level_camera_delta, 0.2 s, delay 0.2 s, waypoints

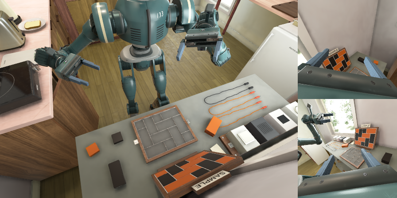R -235 428 420, 94 19 -29, -30 4 -95, 82. L 164 309 394, -36 17 -92, -86 32 40, 110. Base. Camera 739, 1 82 57, 100 -1 0

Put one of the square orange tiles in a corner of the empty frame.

R492546454502508509492 L537563471516467502500 B500500500
